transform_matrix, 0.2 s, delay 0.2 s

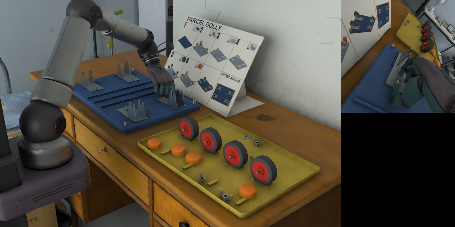R 579 161 22, 0 -1 -100, -2 -100 1, 16, tips 17 25 107, 17 69 108, 7 44 66, -10 42 58, -22 41 53. Base. Camera -258 -977 661, 54 71 -44, 80 -60 0
matrix: 1.000 -0.016 0.000 0.579 -0.016 -1.000 -0.014 0.161 0.001 0.014 -1.000 0.022; gripper: 0.016; thumb: 0.017 0.025 0.107; index: 0.017 0.069 0.108; middle: 0.007 0.044 0.066; ring: -0.010 0.042 0.058; little: -0.022 0.041 0.053
base: 0.000 0.000 0.000

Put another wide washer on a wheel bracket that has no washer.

matrix: 1.000 -0.015 -0.001 0.579 -0.015 -1.000 -0.015 0.161 -0.001 0.015 -1.000 0.034; gripper: 0.020; thumb: 0.017 0.024 0.107; index: 0.017 0.071 0.108; middle: 0.007 0.043 0.074; ring: -0.010 0.041 0.065; little: -0.022 0.040 0.058
